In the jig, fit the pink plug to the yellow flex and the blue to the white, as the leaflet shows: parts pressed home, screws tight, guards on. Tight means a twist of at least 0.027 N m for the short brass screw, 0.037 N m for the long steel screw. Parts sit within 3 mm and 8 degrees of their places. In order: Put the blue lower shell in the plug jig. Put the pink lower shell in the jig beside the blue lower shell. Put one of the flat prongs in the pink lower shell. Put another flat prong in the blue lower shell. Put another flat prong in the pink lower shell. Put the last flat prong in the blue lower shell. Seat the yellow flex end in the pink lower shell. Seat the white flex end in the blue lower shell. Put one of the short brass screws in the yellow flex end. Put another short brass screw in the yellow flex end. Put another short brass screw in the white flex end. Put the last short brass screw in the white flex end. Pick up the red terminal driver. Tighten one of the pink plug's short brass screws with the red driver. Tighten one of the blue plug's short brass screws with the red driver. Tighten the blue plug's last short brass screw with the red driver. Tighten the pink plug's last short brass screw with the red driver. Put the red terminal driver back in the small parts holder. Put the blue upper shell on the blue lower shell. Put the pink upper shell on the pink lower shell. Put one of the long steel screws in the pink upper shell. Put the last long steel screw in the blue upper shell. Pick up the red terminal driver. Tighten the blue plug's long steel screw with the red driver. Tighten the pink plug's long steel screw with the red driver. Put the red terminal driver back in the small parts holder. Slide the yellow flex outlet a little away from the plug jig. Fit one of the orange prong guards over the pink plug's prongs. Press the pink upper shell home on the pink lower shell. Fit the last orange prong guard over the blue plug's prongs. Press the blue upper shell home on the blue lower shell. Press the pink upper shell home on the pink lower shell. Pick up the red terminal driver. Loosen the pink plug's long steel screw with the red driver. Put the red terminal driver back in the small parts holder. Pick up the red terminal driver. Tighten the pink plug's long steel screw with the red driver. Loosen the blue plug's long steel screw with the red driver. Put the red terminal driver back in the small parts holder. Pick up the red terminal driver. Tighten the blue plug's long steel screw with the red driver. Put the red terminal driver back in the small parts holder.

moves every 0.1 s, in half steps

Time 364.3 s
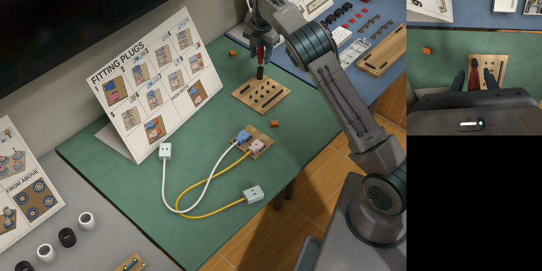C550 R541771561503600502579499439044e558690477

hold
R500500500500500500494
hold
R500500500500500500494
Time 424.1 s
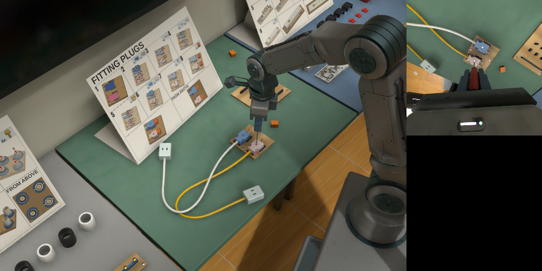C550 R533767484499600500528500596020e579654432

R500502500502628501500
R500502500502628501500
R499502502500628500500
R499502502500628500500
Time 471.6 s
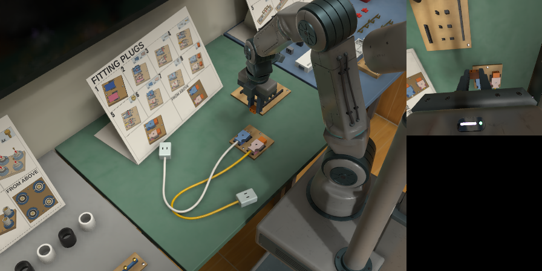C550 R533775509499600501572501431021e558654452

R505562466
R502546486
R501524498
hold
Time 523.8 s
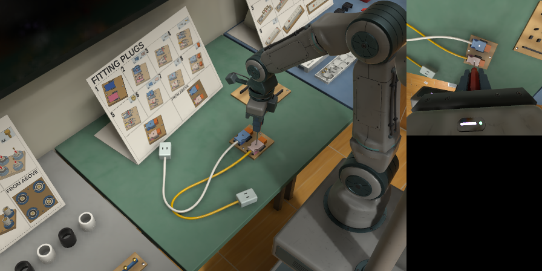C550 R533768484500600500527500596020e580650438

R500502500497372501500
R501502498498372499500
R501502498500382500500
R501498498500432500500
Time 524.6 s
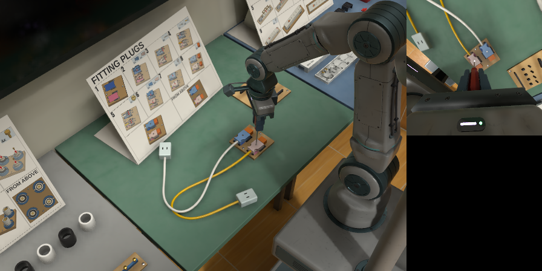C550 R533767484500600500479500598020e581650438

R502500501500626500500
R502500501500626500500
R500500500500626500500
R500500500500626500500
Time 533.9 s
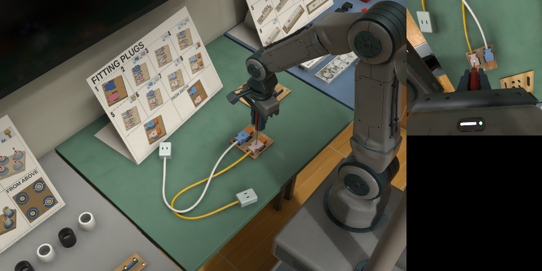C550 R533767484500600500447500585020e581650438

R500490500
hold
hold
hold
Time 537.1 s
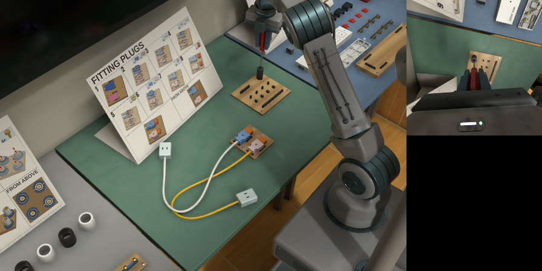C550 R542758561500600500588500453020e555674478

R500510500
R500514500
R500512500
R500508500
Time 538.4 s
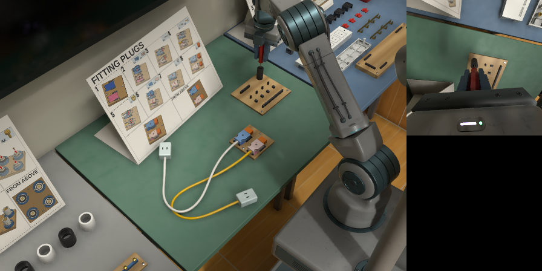C550 R542770561500600500588500453020e553678481

hold
R500500500
hold
hold
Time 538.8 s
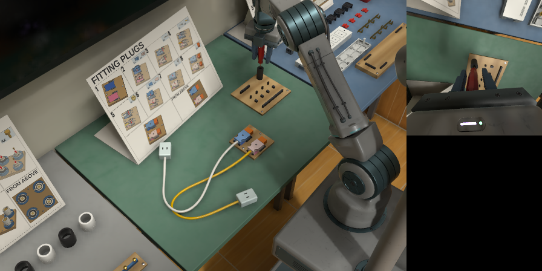C550 R542772562500600500588500453036e553678481

R500490500
R500476500
R500452500
R500434500
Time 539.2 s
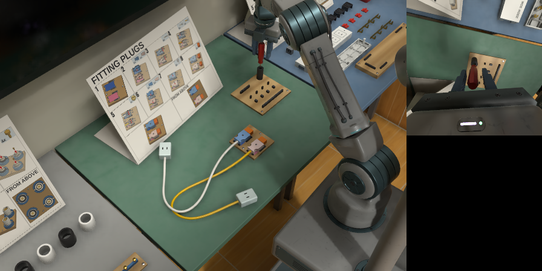C550 R542765562500600500588500453036e554677480

R501422498
R499422496
R497444476500504500500
R495468452500506500505
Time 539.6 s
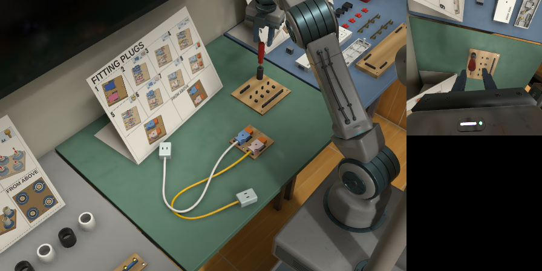C550 R542752558500600501587501451036e556672475

R492486422500508500500
R492492403500510500500
R490496389500512500500
R491498386500512500500
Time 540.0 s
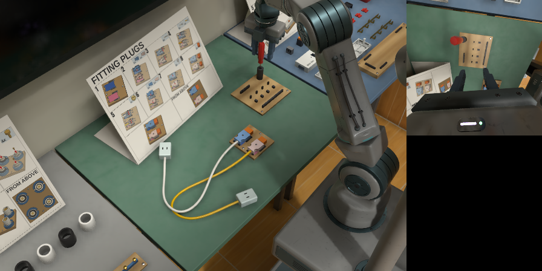C550 R540750538499600501584501445041e560662460

R491498386498512499500
R491498386498512499500
R489500387499512497500
R489500387500512500500
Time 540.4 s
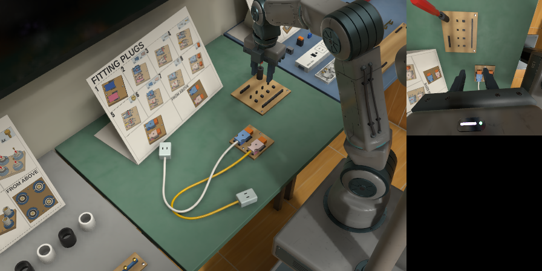C550 R537751515500600501579501438041e569654445

R489502387500512500500
R490508389498512499500
R491534400498510499500
R492564415498510499500
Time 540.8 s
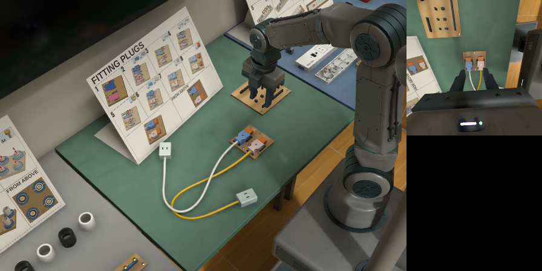C550 R535755493499600501573501432041e582650435

R495588437
R497600459500504500500
R497604476
R500598487500502500500e415524520
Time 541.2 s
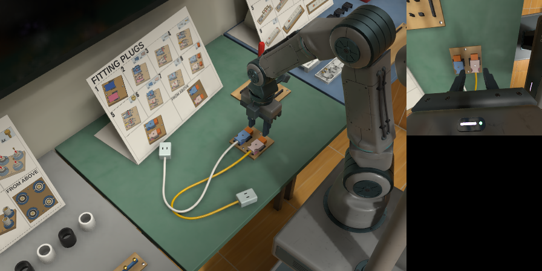C550 R534776485500600501571501430041e573652437

R500578494
R501552498
R500526500
hold
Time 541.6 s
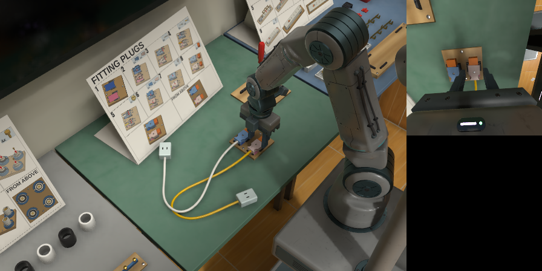C550 R534785485500600501571500430041e562656440

hold
hold
hold
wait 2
R500508500
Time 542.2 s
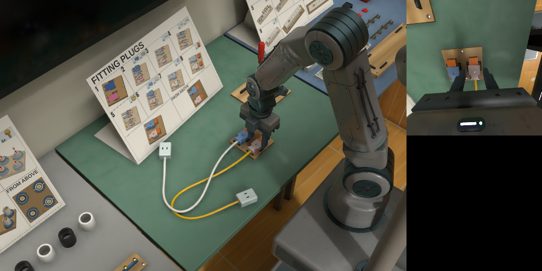C550 R534785485500600501571501430041e562656441

R499516497
R499520497
R499516497
hold
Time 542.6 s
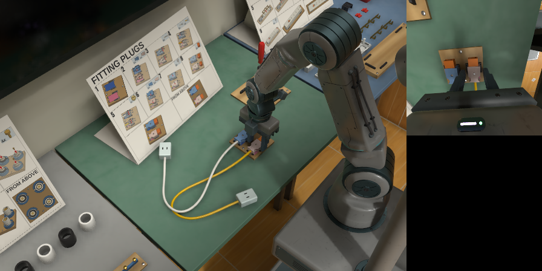C550 R534789485500600501571501430041e559657442

hold
R500500500
R500500500500500500495
hold
R500500500500500500495
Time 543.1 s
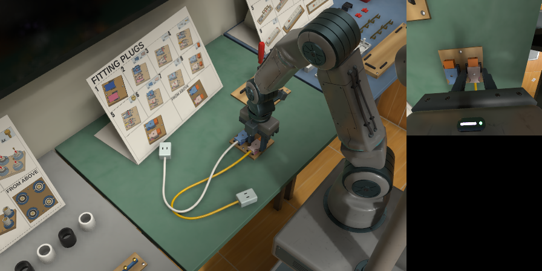C550 R534789484500600501571501430036e558657442

hold
R500500500500500500495
hold
R500500500500500500495
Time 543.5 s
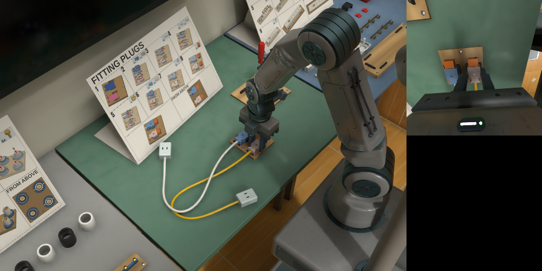C550 R534789484500600501571501430030e558657442

hold
hold
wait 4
R500498500
hold
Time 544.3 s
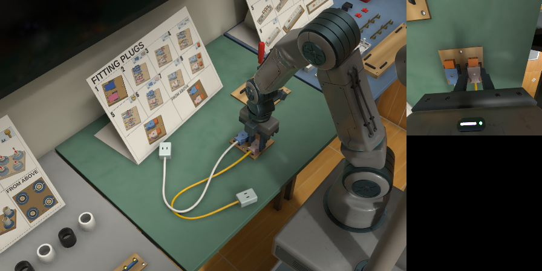C550 R534789485500600501571501430030e558657442

hold
hold
R500498500
hold
R500496500
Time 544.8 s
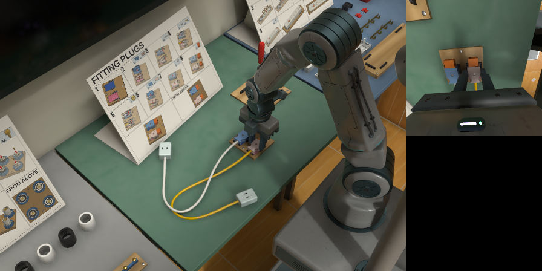C550 R534789485500600501571501430030e559657442

R500496500
hold
hold
hold
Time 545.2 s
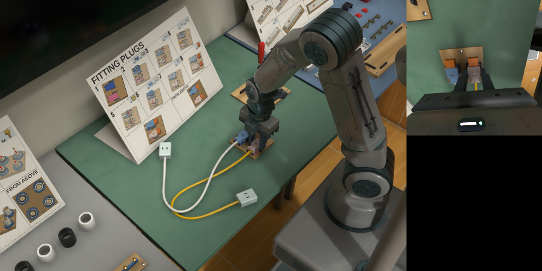C550 R533788485500600501571501430030e559657442

hold
hold
hold
R502504501
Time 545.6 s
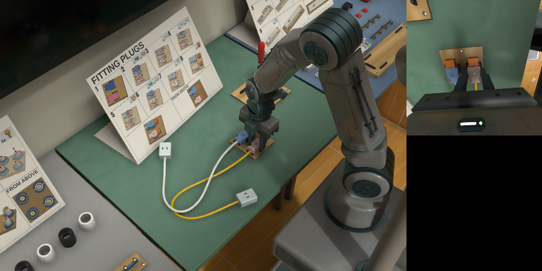C550 R533788485500600501571501430030e559657442

R502506501
R500506500
R500504500
R500506500
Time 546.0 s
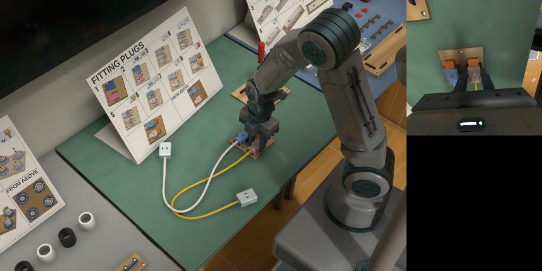C550 R534789485500600501571500430030e558657442

hold
R500506500
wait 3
R500504500
R500502500
R500500500
hold
hold
R500498500
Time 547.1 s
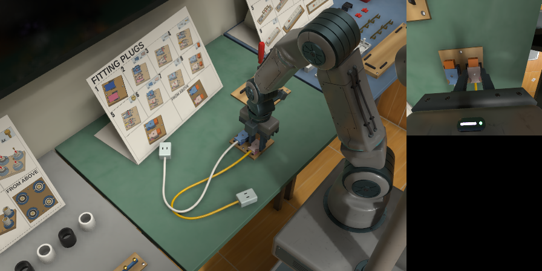C550 R534789485500600500571500430030e558657442

hold
hold
R500500500500500500509
R500502500500500500514
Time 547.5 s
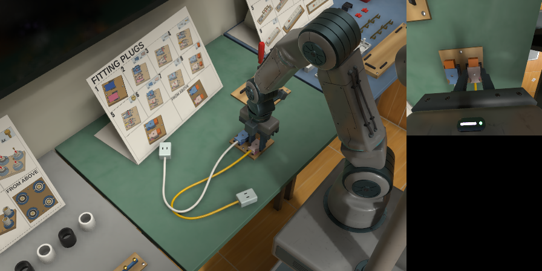C550 R534789485500600501571500430043e559657442

R500502500500500500506
R500502500500500500497
hold
R500500500500502500497
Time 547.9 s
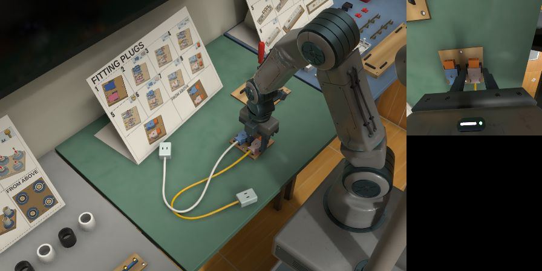C550 R534789485500600501571500430041e558657442

R502498501499506502500
R502498501499510502500
R501500503500508500497
hold
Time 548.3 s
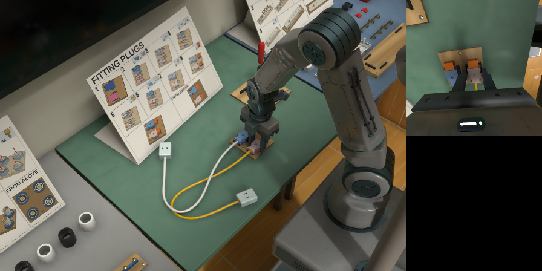C550 R534789485500600500567501426035e558657442

hold
hold
R500500500500500500497
R500500500500500500496
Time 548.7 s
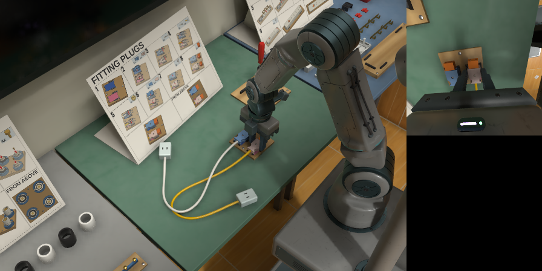C550 R534789485500600501567501426032e558657442

hold
R500500500500500500497
hold
R500500500500500500496
R500500500500500500509
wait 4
R500498500500498500500
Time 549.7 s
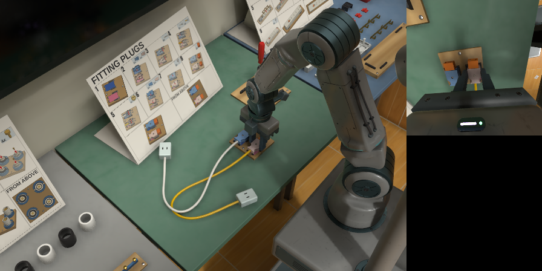C550 R534789485500600501567501426030e558657442

R500496500500494500500
R500496500500492500500
R500498500500494500500
R500498500500496500500
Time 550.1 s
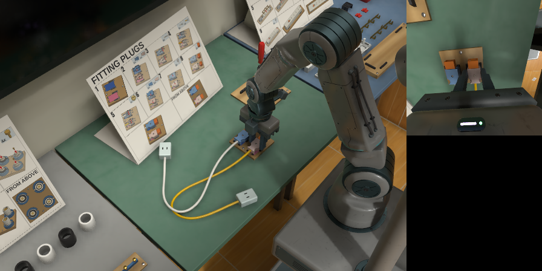C550 R534788485500600501571501429030e559657442

hold
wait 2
R502502501
R502504501
R502506501
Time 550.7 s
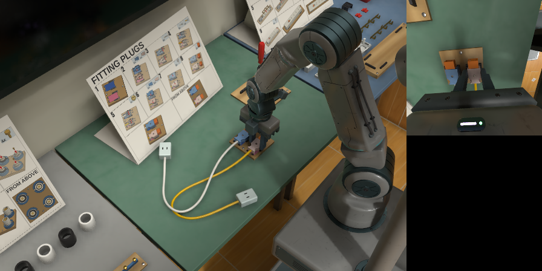C550 R534789485500600501571501430030e559657442

R500504500
R500504500
R500504500
R500504500
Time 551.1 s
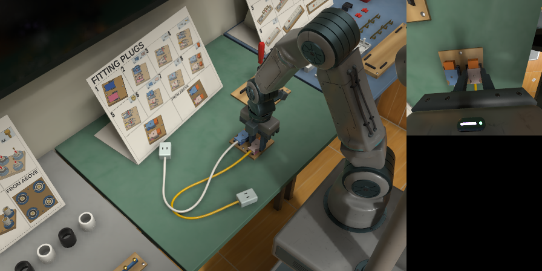C550 R534789485500600501571501430030e558657443

hold
hold
hold
R500502500
R500504500
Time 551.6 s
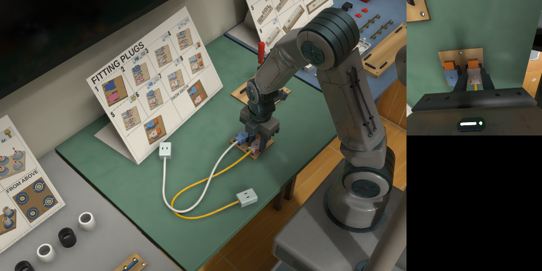C550 R534790485500600501571501430030e558657443

hold
hold
hold
hold
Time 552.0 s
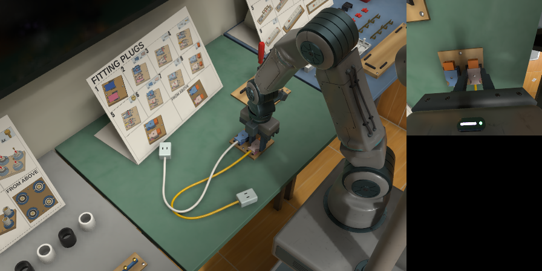C550 R534790485500600501571501429030e558658443

R500502500500500500505
R500504500
hold
R500506500
R500508500
R500510500
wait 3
R500508500
R500504500
hold
R500502500
hold
R500502500500500500515
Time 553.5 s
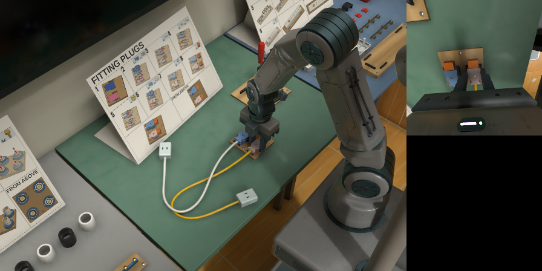C550 R534790485500600501571501430030e558658443

R500502500500500500508
R500500500500500500495
R500496500
R500492500
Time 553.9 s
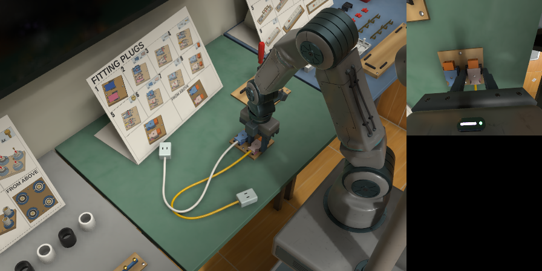C550 R534790485500600501571501430040e558658443

hold
hold
hold
R500492500
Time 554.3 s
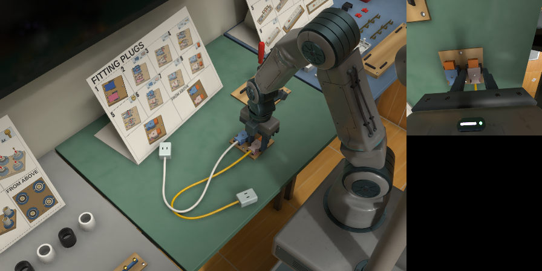C550 R534789485500600501571501430040e558657443

R501480503
R503464511500498500500
R503454524500494500504
R504448552500486500500
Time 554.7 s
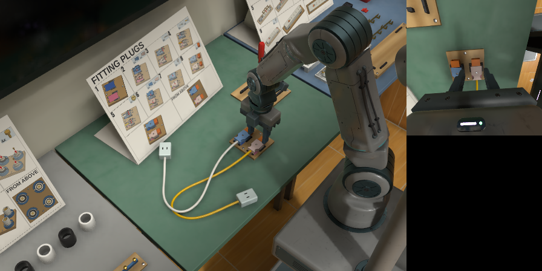C550 R534781488499600501573501432044e563655441

R507448576500480500500
R509452594500476500500
R509456600500474500500
R508460602500474500500
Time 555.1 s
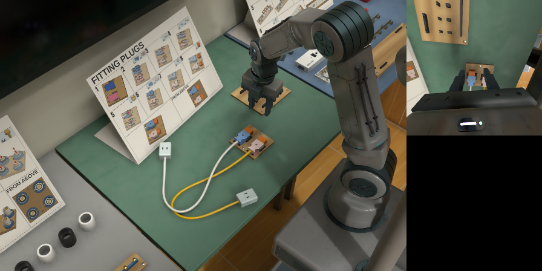C550 R536771507499600500584501445044e565655445

R508462604500474500500
R510462602500474500500
R510460602500474500500
R508460602500472500500
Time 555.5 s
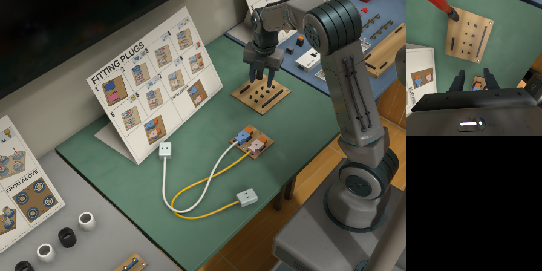C550 R539763528499600500593501462044e562659455

R508462602502472501500
R508462602502474501500
R510462602500474500500
R508466595500476500500
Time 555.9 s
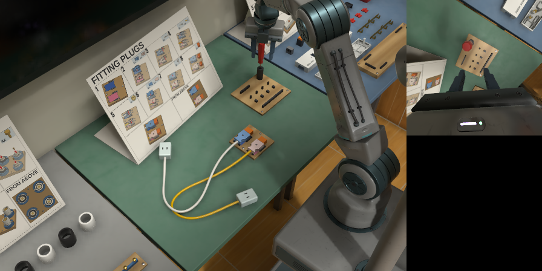C550 R541755549500600500598500481044e560665467

R507472587502478501500
R506482563502484501500
R503492541500490500500
R502498520
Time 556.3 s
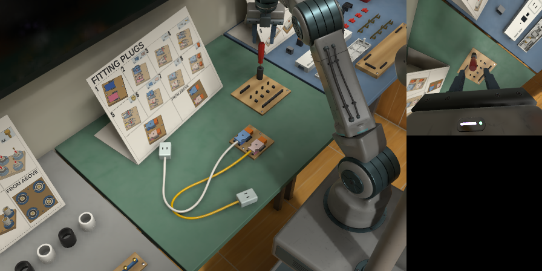C550 R542752561500600500600500491044e560671477

R500498506502498501500
R500500500
hold
hold
hold
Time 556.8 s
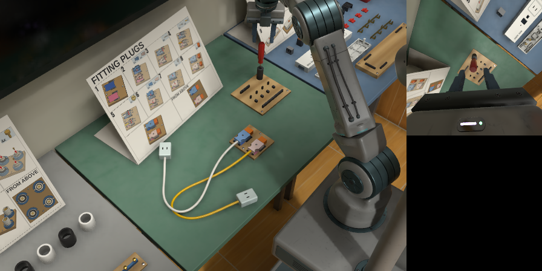C550 R542752561499600501600501491044e560671478

hold
R499520502499500497500
R497542503497500497500
R497568503497500497500
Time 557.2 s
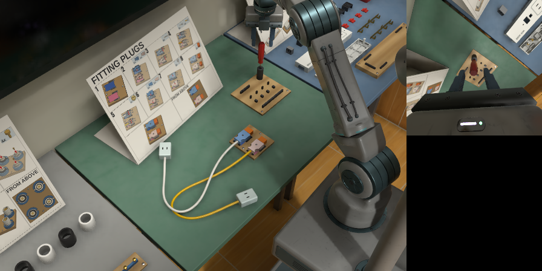C550 R542757562501600500600499491044e559673479

R500580500
R501574498
R500554500
R500526500
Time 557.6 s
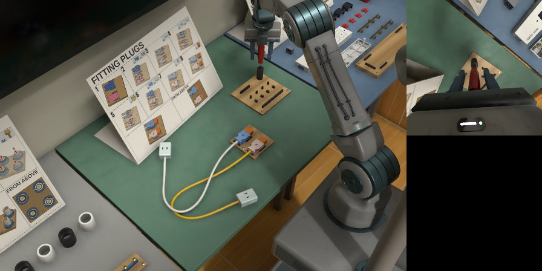C550 R542771562501600499600499491044e557677483

R502510501
hold
hold
R501500498500500500494
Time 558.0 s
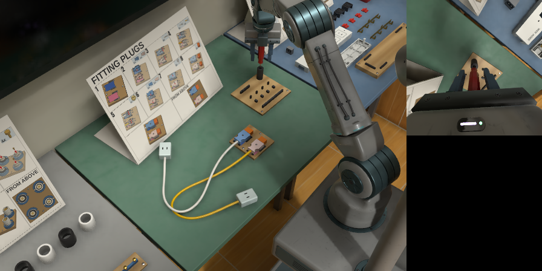C550 R542772562501600499600499491043e556678483

hold
R500500500500500500494
hold
R500500500500500500494
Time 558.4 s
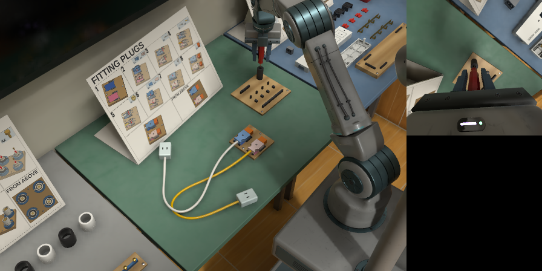C550 R542772562501600499600499491026e556677483

hold
R500498500500500500494
hold
R500500500500500500494
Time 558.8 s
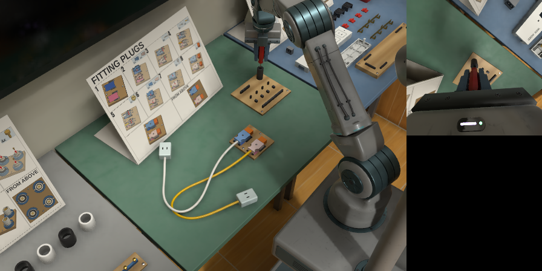C550 R542771562501600499600499491021e556677483

hold
R500500500500500500494
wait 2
R500494500
R500486500
R500468500
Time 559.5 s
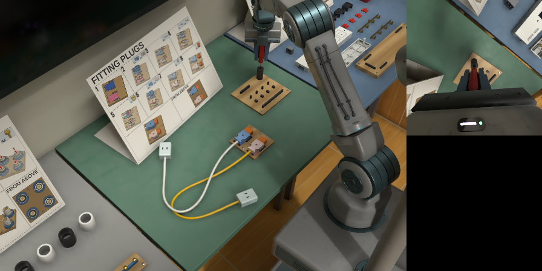C550 R542770562501600499600499491020e557677483

R500454500
R500440500
R499438497500498500500
R497458482498484499500
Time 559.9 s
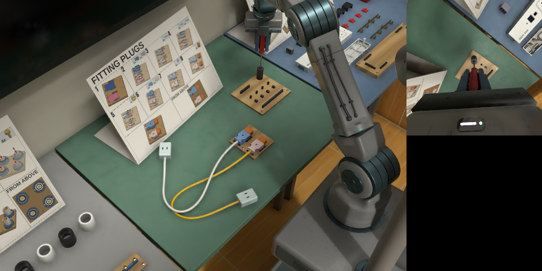C550 R542759561501600499600499492020e559674480

R497482465500466500500
R494500441500444500500
R494504422500426500500
R491506406500410500500
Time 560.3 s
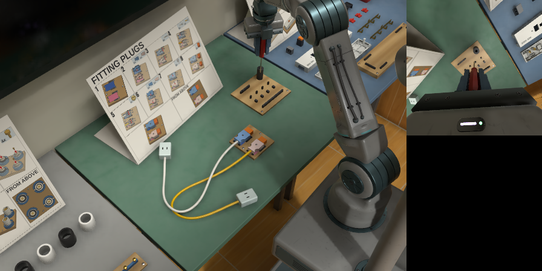C550 R541758551502600500596499528020e562667472

R490508396499400502500
R490510391499396502500
R490510391500394500500
R488510391498394499500
